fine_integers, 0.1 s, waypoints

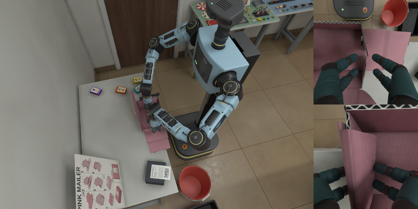R 425 -96 809, 0 -7 -100, 0 100 -7, 24, tips 19 -20 109, 19 20 109, -19 20 109, -19 -20 109. L 426 133 885, 0 0 -100, 0 100 0, 27, tips 19 20 131, 19 -23 131, -19 -24 131, -19 24 132. Base. Camera 542 646 2016, -13 -51 -85, -97 26 -1
42541,-9563,80854,22,31382,-1023,2438,1858,-2043,10946,1857,2015,10901,-1857,2017,10916,-1857,-2006,10914,42627,13251,88530,68,-31406,-33,2735,1856,2039,13135,1857,-2316,13131,-1857,-2435,13142,-1857,2434,13154,0,0,0

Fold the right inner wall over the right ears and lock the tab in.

42535,-9580,80823,-91,31329,-978,2368,1858,-2038,10893,1857,1959,10900,-1857,1991,10901,-1857,-1993,10906,42621,13257,87978,-146,-31449,18,2123,1856,1803,13134,1857,-2001,13132,-1857,-1970,13140,-1857,1969,13151,43,-10,-4
